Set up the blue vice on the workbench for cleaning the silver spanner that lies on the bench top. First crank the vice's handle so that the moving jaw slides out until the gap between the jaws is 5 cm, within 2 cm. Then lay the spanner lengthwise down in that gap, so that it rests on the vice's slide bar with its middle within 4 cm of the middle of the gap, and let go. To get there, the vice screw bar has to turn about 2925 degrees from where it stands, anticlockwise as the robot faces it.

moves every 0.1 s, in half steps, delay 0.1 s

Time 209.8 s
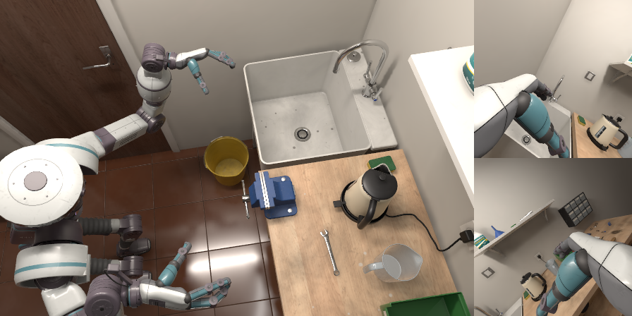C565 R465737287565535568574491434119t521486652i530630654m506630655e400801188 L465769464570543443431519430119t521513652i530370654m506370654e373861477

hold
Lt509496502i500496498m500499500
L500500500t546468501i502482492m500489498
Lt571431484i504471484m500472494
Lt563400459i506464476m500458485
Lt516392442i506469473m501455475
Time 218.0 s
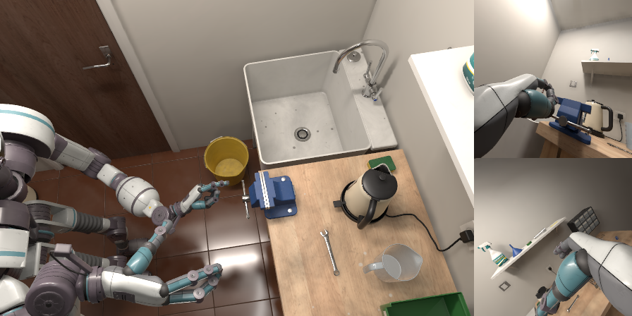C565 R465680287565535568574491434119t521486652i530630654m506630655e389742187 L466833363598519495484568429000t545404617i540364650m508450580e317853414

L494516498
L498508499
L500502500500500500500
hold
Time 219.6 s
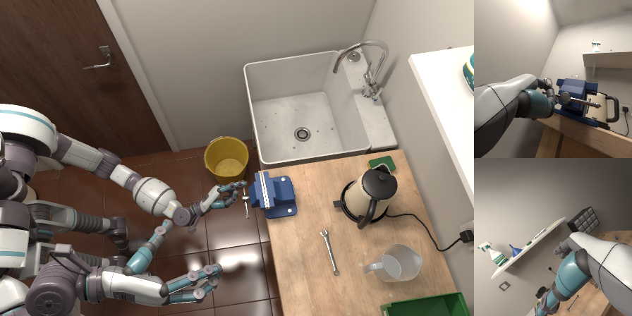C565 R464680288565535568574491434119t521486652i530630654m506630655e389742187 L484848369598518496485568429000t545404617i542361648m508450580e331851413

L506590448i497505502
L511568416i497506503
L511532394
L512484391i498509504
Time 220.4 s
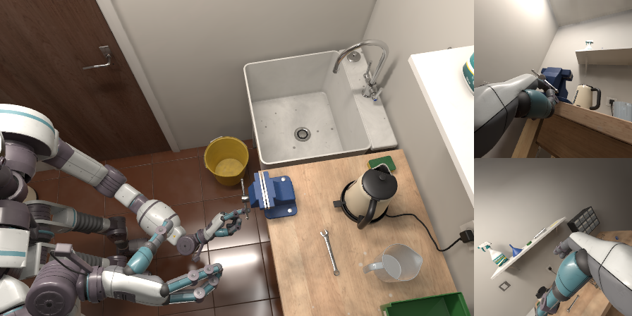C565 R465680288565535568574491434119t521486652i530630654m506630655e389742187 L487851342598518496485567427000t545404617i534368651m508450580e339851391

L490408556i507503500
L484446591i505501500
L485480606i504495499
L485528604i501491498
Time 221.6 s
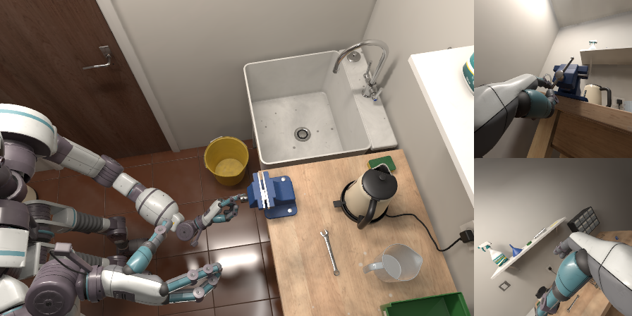C565 R465680288565535568574491434119t521486652i530630654m506630655e389742187 L484863354598517497486568428000t545404617i537349643m508450580e337851398

L510426418i499514507
L506402455
L500390494i506509504
L492402542i508503501
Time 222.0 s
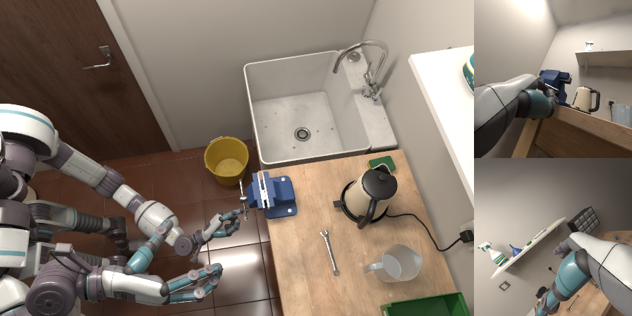C565 R465680287565535568574491434119t521486652i530630654m506630655e389742187 L486848341598518496485567427000t545404617i529367651m508450580e337851392

L485424578i508499500
L484468602i506498499
L486508609i507496499e479494599
L487556596i505491498e493488601
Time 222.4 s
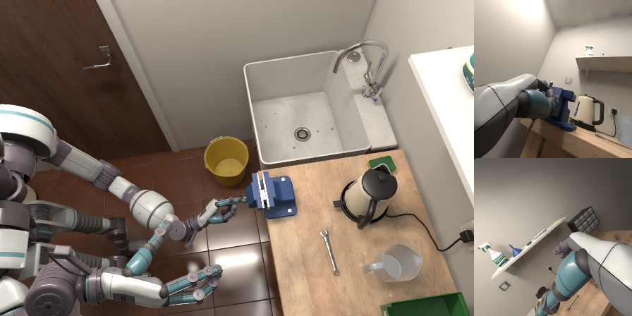C565 R464680287565535568575491434119t521486652i530630654m506630655e389742187 L483836356598519496484568429000t545404617i540378654m508450580e331852407

L489588573i503489497e494490569
L495608533i501489496e499498517
L499612491i497492497
L507594447i495496499
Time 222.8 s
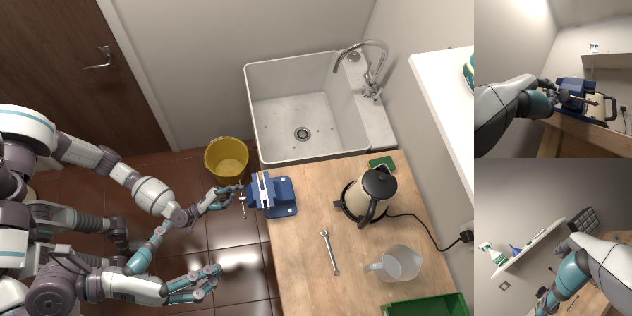C565 R464680288565535568574491434119t521486652i530630654m506630655e389742187 L481855366598517496485569430000t545404617i550358646m508450580e332850414

L511568416i494500500
L511534409i494508504
L508508421i493513507
L505498450i495514507
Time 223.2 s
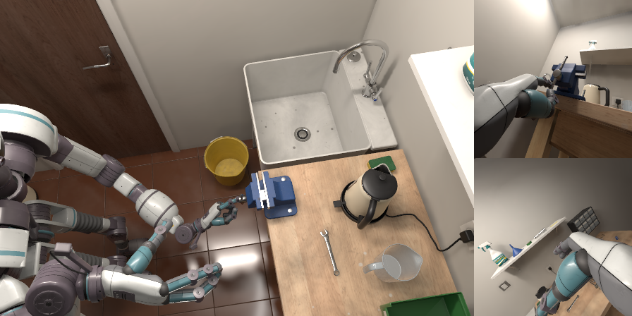C565 R465680288565535568574491434119t521486652i530630654m506630655e389742187 L483863352598517496486568428000t545404617i541351643m508450580e338851400

Li498512505
Li500508503
Li502502501
Li502499500
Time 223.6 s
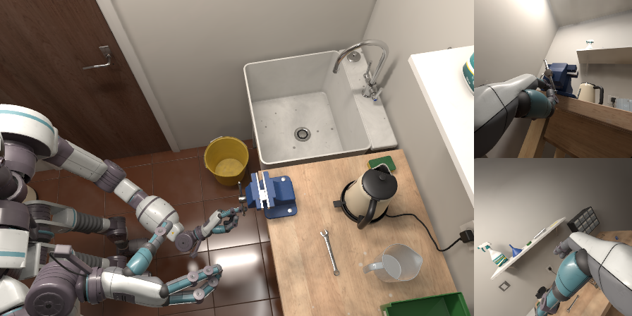C565 R465680287565535568574491434119t521486652i530630654m506630655e389742187 L484863348598518496485568429000t545404617i538366650m508450580e338851399

L500502500
Li501498499
L500502500
L500502500
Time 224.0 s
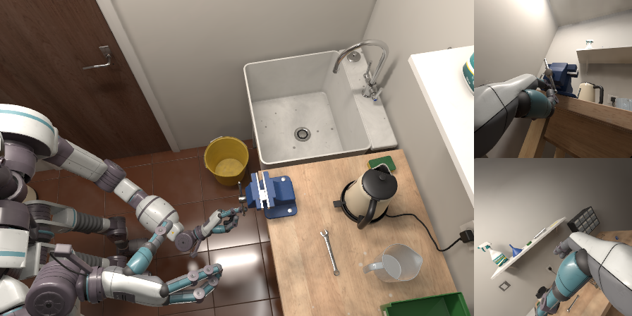C565 R465680288565535568574491434119t521486652i530630654m506630655e389742187 L484863348598518496484568429000t545404617i540364650m508450580e338851399

hold
hold
L503482477
L505458457
L504424452
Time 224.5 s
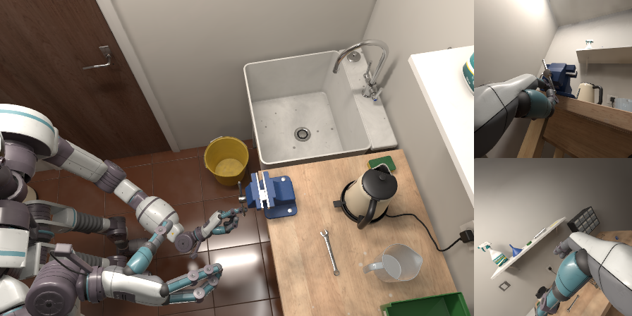C565 R465680288565535568574491434119t521486652i530630654m506630655e389742187 L484860344598518496484568428000t545404617i536365650m508450580e339851396

L503400467
L498392506
L493400545i505495498
L486430581i506493498
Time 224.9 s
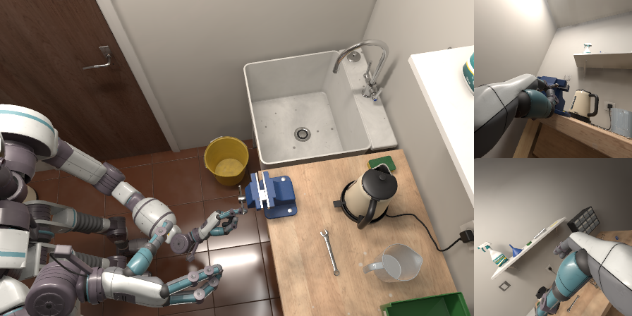C565 R465680287564535568575491434119t521486652i530630654m506630655e389742187 L483840344598519496484567428000t545404617i537371652m508450580e336852398

L485466604i506492497
L484514608
L486554598i501492497
L489588565i500491496
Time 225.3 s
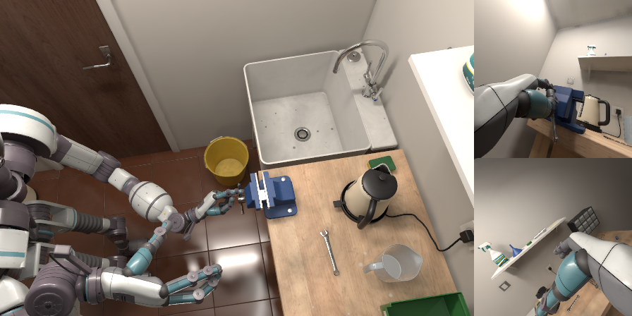C565 R465680287565535568575491434119t521486652i530630654m506630655e389742187 L480840364598519495484569430000t545404617i548367650m508450580e330851413

L494606530i497492497
L500606485i495496499
L506594444i493500501
L512562412i492506504
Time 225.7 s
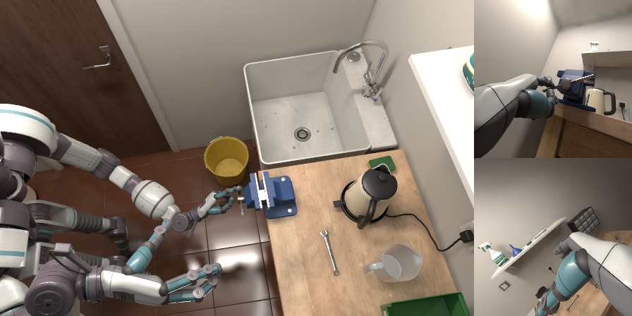C565 R464680288565535568574491434119t521486652i530630654m506630655e389742187 L480860363598517496485569429000t545404617i547349642m508450580e332851409

L513524393i492511506
L513476395i494514507
L512438408i498517508
L507408440i502516507
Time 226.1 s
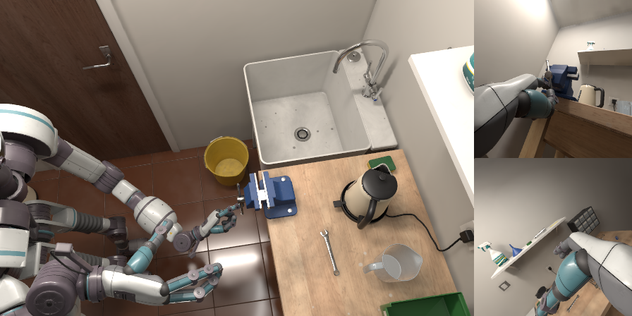C565 R465680288565535568574491434119t521486652i530630654m506630655e389742187 L482858344598518497486567427000t545404617i531355646m508450580e337852394

L502392479i507512505
L496396526i508507503
L488416566i508502501e479500563
L485456595i507496499
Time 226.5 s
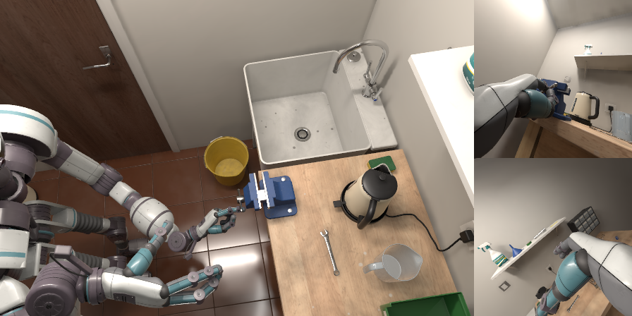C565 R465680287564535568575491434119t521486652i530630654m506630655e389742187 L481838347598519496484568428000t545404617i537378654m508450580e333852399

L484496608i505491497
L486542602i503488496
L489578584i502487496
L494602547i499489497
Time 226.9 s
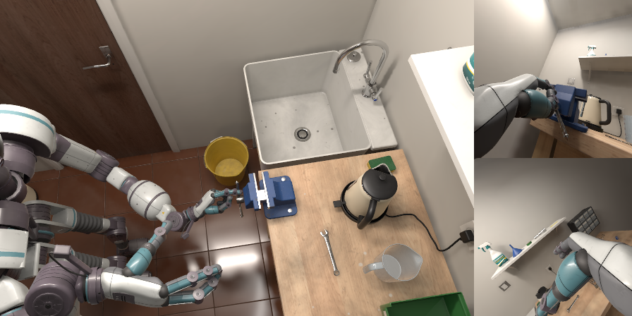C565 R464680287565535568575491434119t521486652i530630654m506630655e389742187 L478843365598518495484570430000t545404617i548370651m508450580e327851414

L499612508i496492498
L505600461i494497500
L510578422i493501501
L514538398i493502502
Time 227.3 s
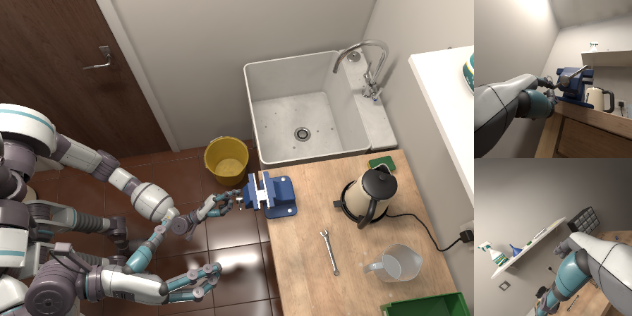C565 R464680288565535568574491434119t521486652i530630654m506630655e389742187 L479862360599517496486569429000t545404617i544351643m508450580e331852407

L512498391i493506503
L512452403i496510505
L509420426i499512506
L503398467i506512506
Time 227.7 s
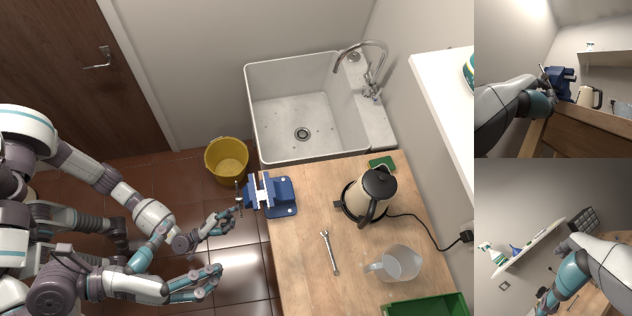C565 R465680288565535568574491434119t521486652i530630654m506630655e389742187 L481855342598518497486567427000t545404617i528357646m508450580e335852393

L498392506i509513505
L491408553i510508503
L486438587i507503501
L483484605i505500500
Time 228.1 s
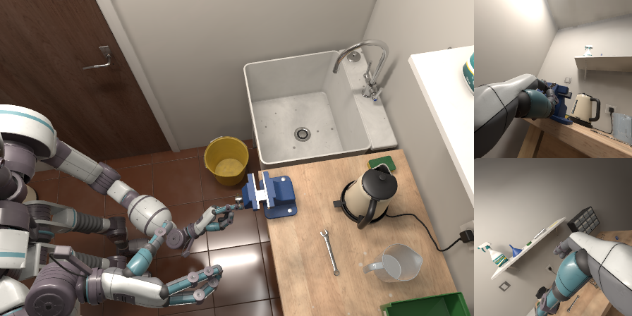C565 R465680287564535568575491434119t521486652i530630654m506630655e389742187 L479836349598519496484568428000t545404617i538380654m508450580e330852400

L484524608i503494498
L486566592i501490497
L491596563i499489497
L495612522i496489497
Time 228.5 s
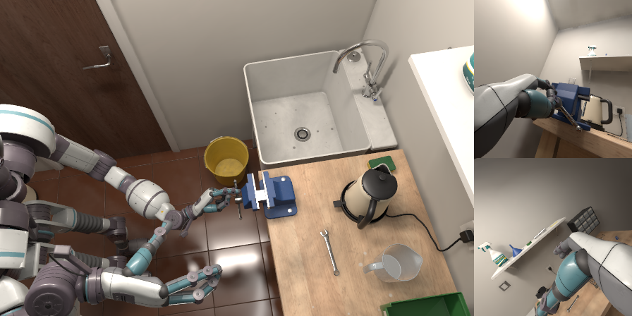C565 R464680287565535568575491434119t521486652i530630654m506630655e389742187 L477846366598518495484570430000t545404617i547370651m508450580e325852413

L501612483i494492498
L504588454i493497499
L506558444i495501501
L505528461i495503501
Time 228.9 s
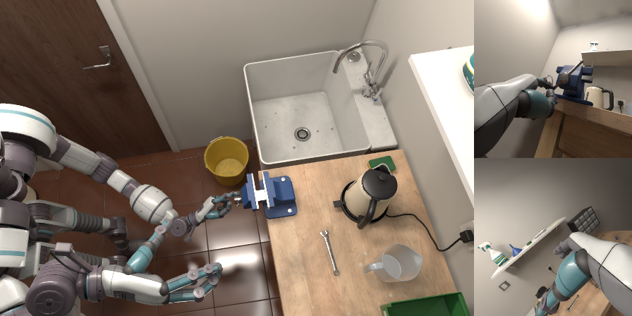C565 R465680288565535568574491434119t521486652i530630654m506630655e389742187 L477863360598517496485569429000t545404617i541356646m508450580e329852406

Li496507503
Li497504502
Li501504502
L500502496
